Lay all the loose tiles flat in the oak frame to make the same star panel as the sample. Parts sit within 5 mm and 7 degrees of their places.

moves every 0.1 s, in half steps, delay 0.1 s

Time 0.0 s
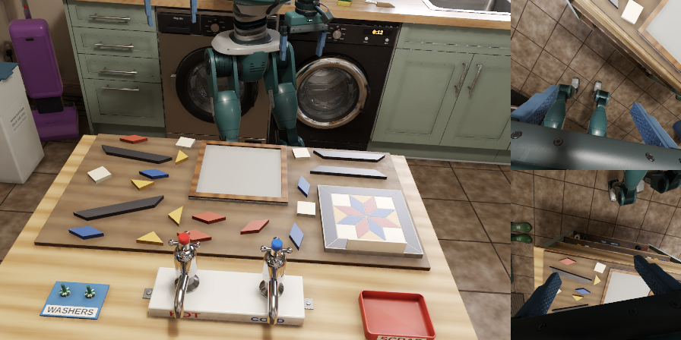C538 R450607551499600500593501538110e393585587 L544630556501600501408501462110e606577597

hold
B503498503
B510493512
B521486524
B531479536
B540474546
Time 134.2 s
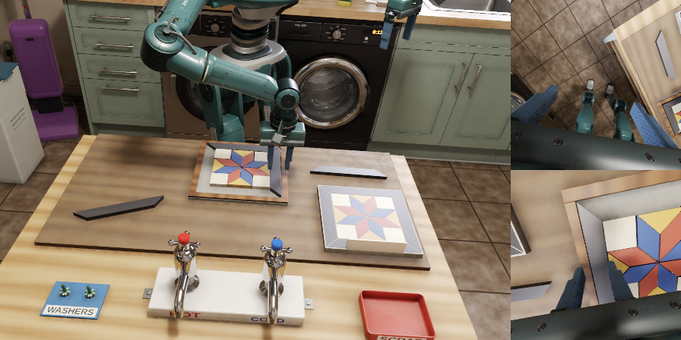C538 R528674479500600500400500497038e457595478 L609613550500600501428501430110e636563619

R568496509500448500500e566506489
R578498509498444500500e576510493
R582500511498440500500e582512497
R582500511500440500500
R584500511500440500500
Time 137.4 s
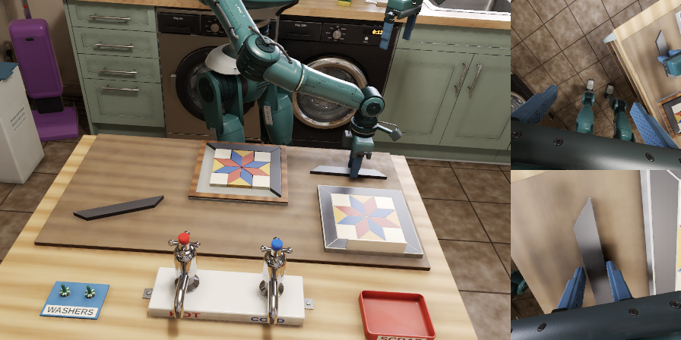C538 R580682488500600500494500400028e510602486 L609613550500600501428501430110e636563619

hold
R500494500
R500486500
R492474496
R478468491
R457472484
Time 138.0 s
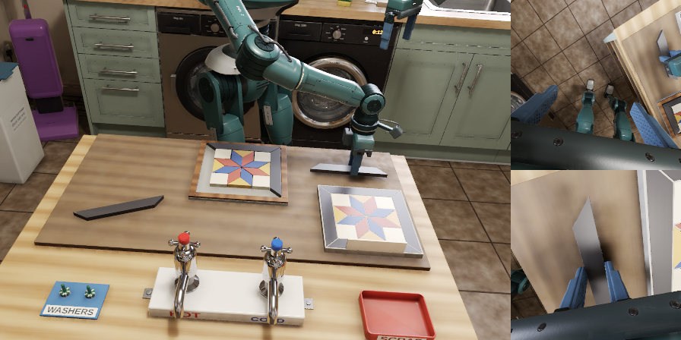C538 R580679487500600500494500400028e509600485 L609613550500600501428501430110e636563619

R437480476
R415486469
R401490464502498500500
R394494462
R394496462
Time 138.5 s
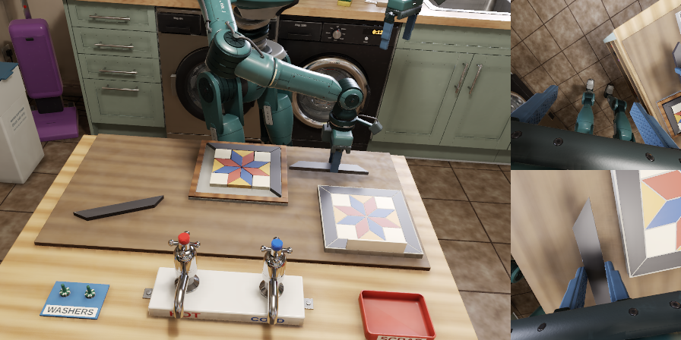C538 R562674481500600500495500400028e491596477 L609613550500600501428501430110e636563619

R396498462
R394500462
R394500460
R394500460e412470507
R396500462
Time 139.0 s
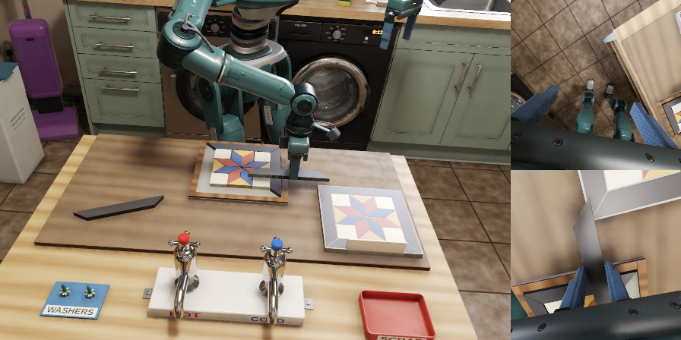C538 R534674471500600500495500400028e465591475 L609613550500600501428501430110e636563619

R396500462500498502500
R407502468
R425502471
R447504480
R467502487
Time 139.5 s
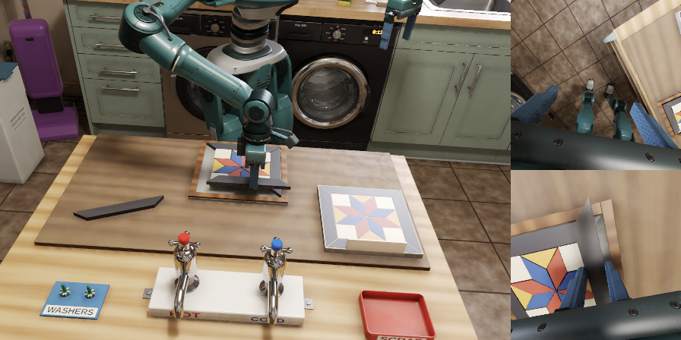C538 R510674462500600501496501400028e446585479 L609613550500600501428501430110e636563619

R486500495
hold
hold
R502506498
R502512498
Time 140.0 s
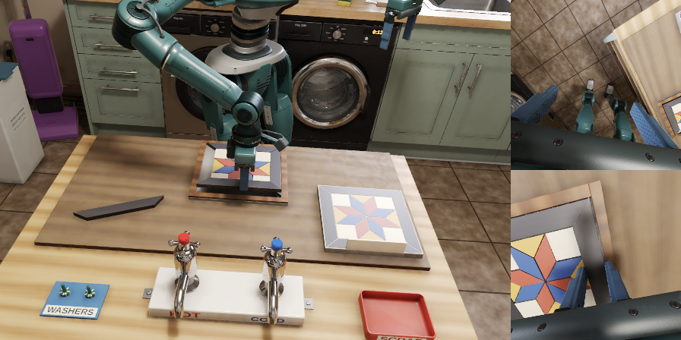C538 R505674460500600501496501400028e443584481 L609613550500600501428501430110e636563619

R502514498
R500510500
R500506502
R500504502
R500502502
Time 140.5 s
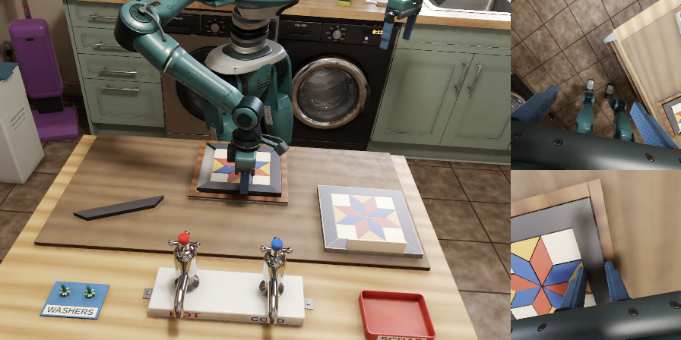C538 R506677460500600501496501400028e444585480 L609613550500600501428501430110e636563619

R500504502
R500504500
hold
R500500500
hold
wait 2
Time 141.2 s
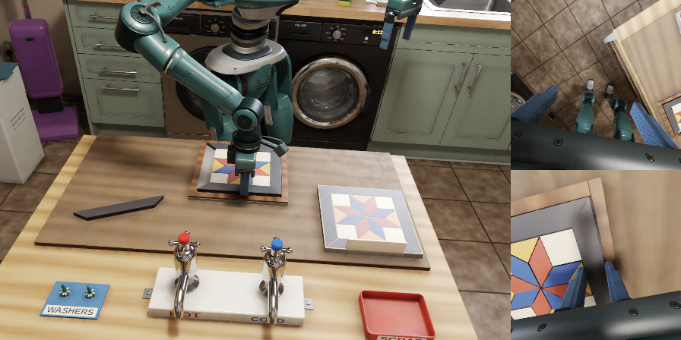C538 R506678460500600501496501400028e445586480 L609613550500600501428501430110e636563619

R500500500498500500510
R500500500498500500504
R500500500500500500500
hold
R500498500
R500492500
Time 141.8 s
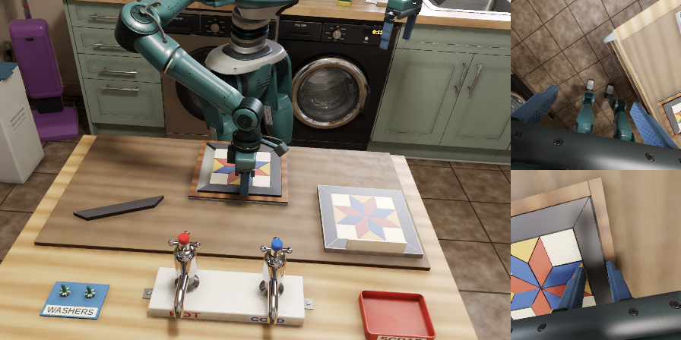C538 R506678460500600500496500400032e444586480 L609613550500600501428501430110e636563619

R494484498
R484476497500498500500
R468476491500494500506
R447486486500490500500
R423494481500486500500
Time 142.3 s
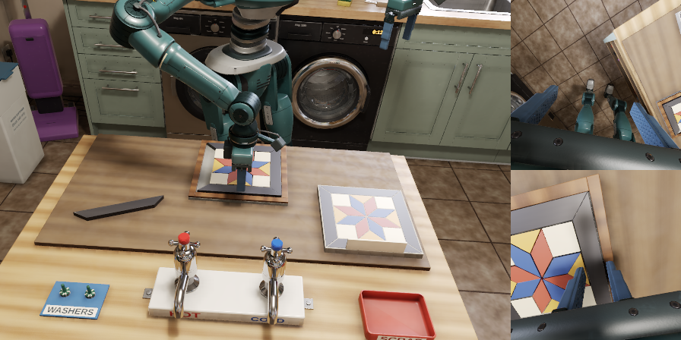C538 R502674459500600500498500400032e441583482 L609613550500600501428501430110e636563619

R403500478500484500500
R393500476500482500500
R391500474500482500500
R391500474500482500500
R391500474500482500500
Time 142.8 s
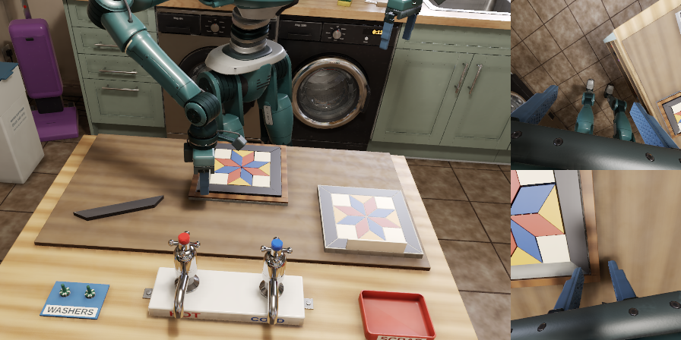C538 R478673453500600500513500401038e428576489 L609613550500600501428501430110e636563619

R391500474500482500500
R391500474500482502500
R399502476500484502500
R413504479500484500500
R433504485500486500500
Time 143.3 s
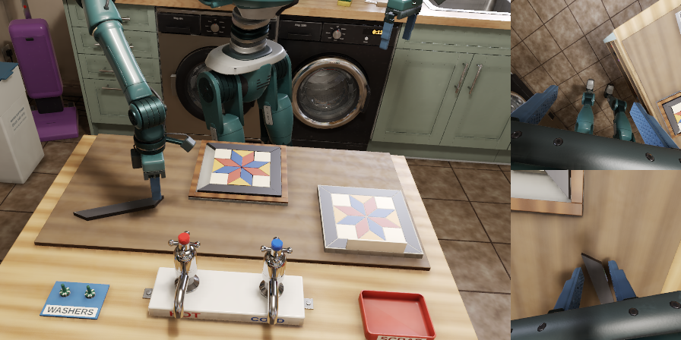C538 R450673447500600500528500404038e420571496 L609613550500600501428501430110e636563619

R458502490
R478502495500496502500
R490502498
hold
hold
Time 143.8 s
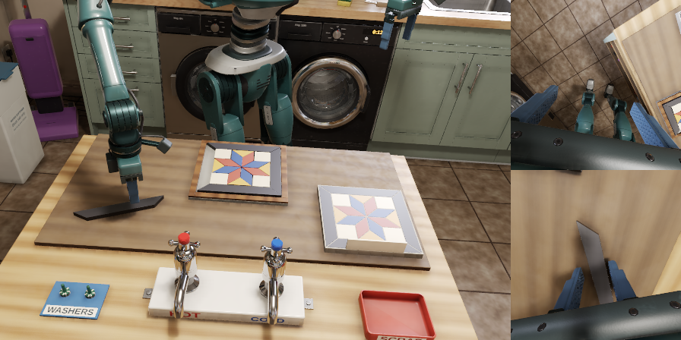C538 R440674444500600500534500406038e420570497 L609613550500600501428501430110e636563619

hold
R490516494
R480530489500500498500
R476534489
R482526491
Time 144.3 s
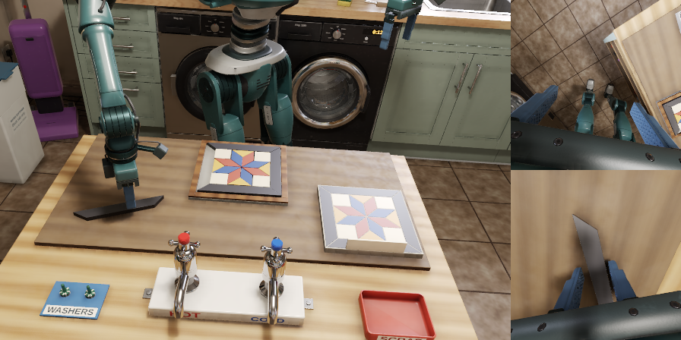C538 R437678443500600500534500406038e421571496 L609613550500600501428501430110e636563619

R490518496
R496508498
hold
R500502500500500500486
hold
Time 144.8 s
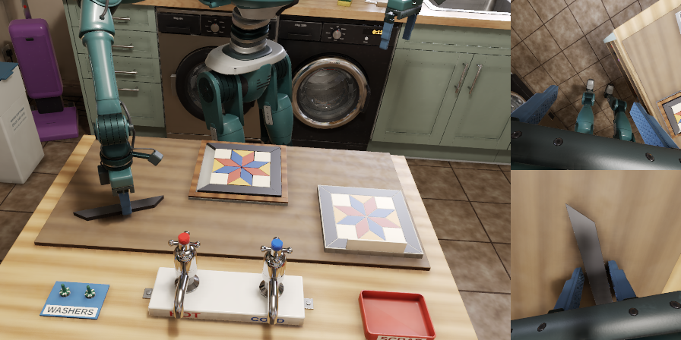C538 R435681442501600500534500406038e422573494 L609613550500600501428501430110e636563619

R500500500
hold
R500498500
R500492500
R502484500500498500500
R506474506500494500500
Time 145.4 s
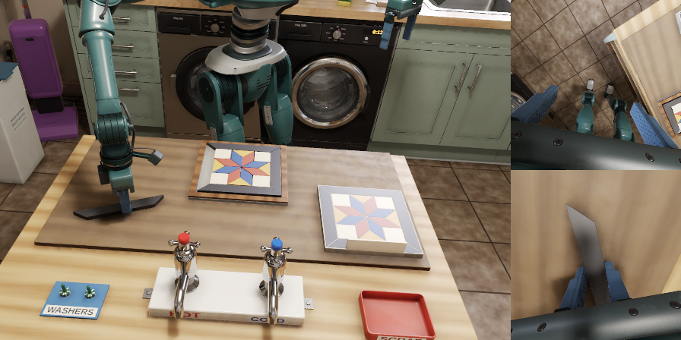C538 R435680442501600500534500406028e422573494 L609613550500600501428501430110e636563619

R512468512500490500500
R525472525500480500500
R539480539500470500500e479486521
R552486552500460500500e481490521
R560490560500456500500
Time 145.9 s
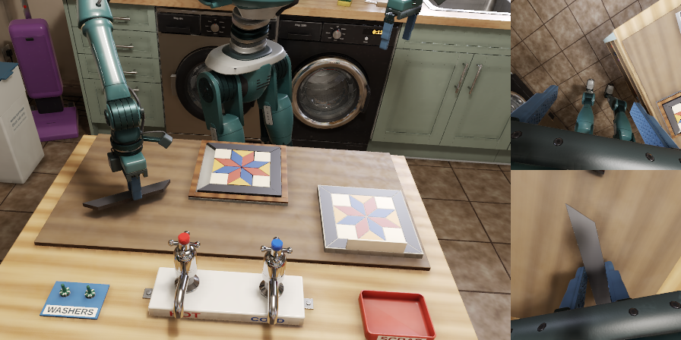C538 R441674449500600500551500414028e418569498 L609613550500600501428501430110e636563619

R562494564502454500500
R564496564502454500500
R562496562500456500500
R562498564500456498500
R564498564502454498500
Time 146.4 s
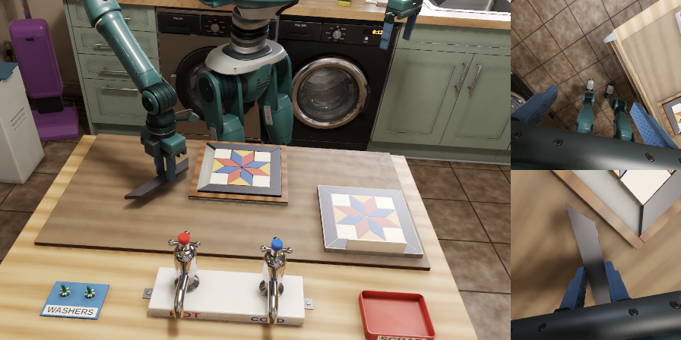C538 R458673465500600500581500441028e416567501 L609613550500600501428501430110e636563619

R564500564502454500500
R564500564500456500500
R562500562500456500500
R554502556500458498500
R546504546502464498500
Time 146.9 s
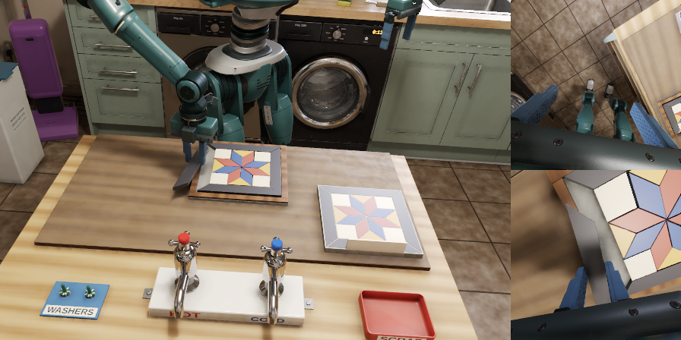C538 R474673481500600500598500479028e419569498 L609613550500600501428501430110e636563619

R531502533502474500500
R519500519500484500500
R508500510500492500500
hold
hold
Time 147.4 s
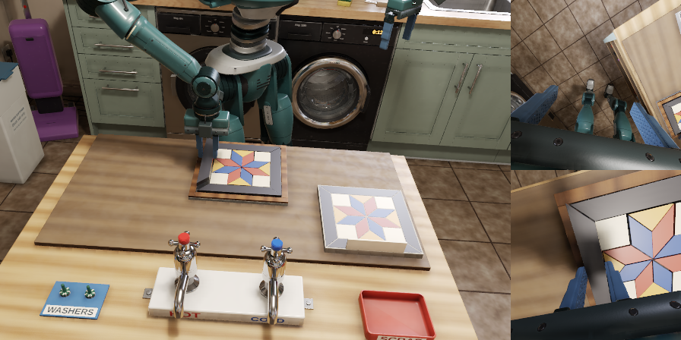C538 R480674487500600501600500497028e422572495 L609613550500600501428501430110e636563619

hold
R498510500
R496518500498500502500
R496518500
R500510500
R502506500
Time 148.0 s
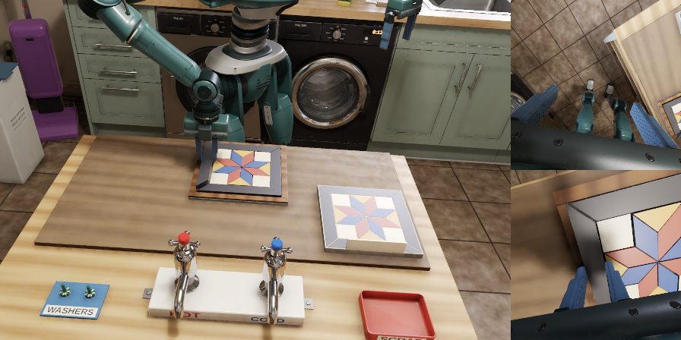C538 R480676487499600500600501496028e423573494 L609613550500600501428501430110e636563619

hold
R502502500
R502504500
R500504500
R500504500
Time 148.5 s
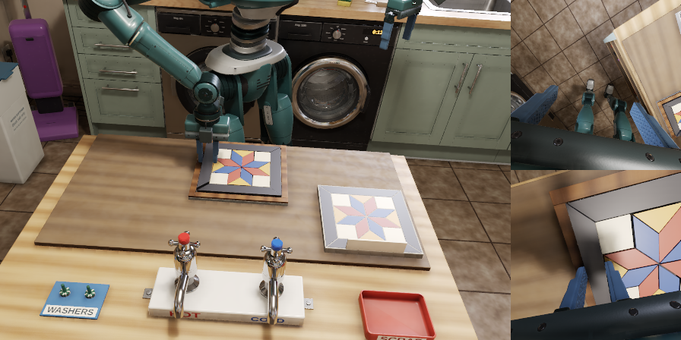C538 R480678487499600500600501496028e424574493 L609613550500600501428501430110e636563619

hold
hold
hold
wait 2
R500500500500500500510
R500500500500500500504
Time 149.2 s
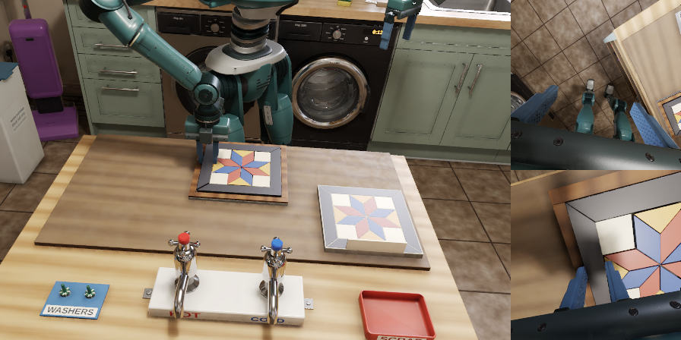C538 R480678487499600500600501496028e424575493 L609613550500600501428501430110e636563619

hold
hold
R500496500
R500490500
R500482500
